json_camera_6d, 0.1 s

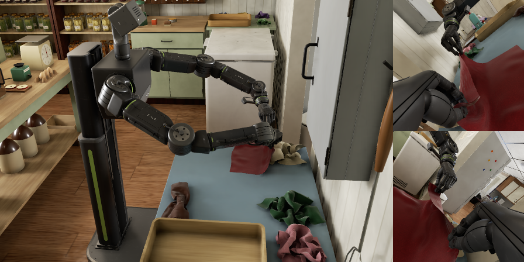R 305 58 1561, 20 69 70, 46 -70 55, 0, tips 12 33 105, 19 38 104, 7 42 106, -8 36 47, -18 35 42. L 319 -13 1766, 10 99 14, -18 -12 98, 0, tips 13 -34 103, 19 -45 105, 5 -46 103, -9 -36 47, -18 -35 43. Base. Camera 1675, -3 -88 -47
{"right": {"position": [0.305, 0.058, 1.561], "rotation": [-0.865, -0.214, 0.454, 0.461, -0.695, 0.552], "gripper": 0.000, "thumb": [0.012, 0.033, 0.105], "index": [0.019, 0.038, 0.104], "middle": [0.007, 0.042, 0.106], "ring": [-0.008, 0.036, 0.047], "little": [-0.018, 0.035, 0.042]}, "left": {"position": [0.319, -0.013, 1.766], "rotation": [-0.978, 0.122, -0.169, -0.183, -0.116, 0.976], "gripper": 0.000, "thumb": [0.013, -0.034, 0.103], "index": [0.019, -0.045, 0.105], "middle": [0.005, -0.046, 0.103], "ring": [-0.009, -0.036, 0.047], "little": [-0.018, -0.035, 0.043]}, "base": [0.000, 0.000, 0.000]}

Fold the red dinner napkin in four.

{"right": {"position": [0.274, 0.065, 1.569], "rotation": [-0.886, -0.193, 0.421, 0.426, -0.698, 0.576], "gripper": 0.000, "thumb": [0.014, 0.049, 0.100], "index": [0.018, 0.034, 0.102], "middle": [0.005, 0.035, 0.102], "ring": [-0.009, 0.035, 0.047], "little": [-0.018, 0.034, 0.043]}, "left": {"position": [0.297, -0.011, 1.770], "rotation": [-0.985, 0.105, -0.139, -0.149, -0.093, 0.984], "gripper": 0.000, "thumb": [0.014, -0.040, 0.100], "index": [0.019, -0.041, 0.103], "middle": [0.005, -0.044, 0.103], "ring": [-0.009, -0.036, 0.047], "little": [-0.018, -0.035, 0.043]}, "base": [0.000, 0.000, 0.000]}
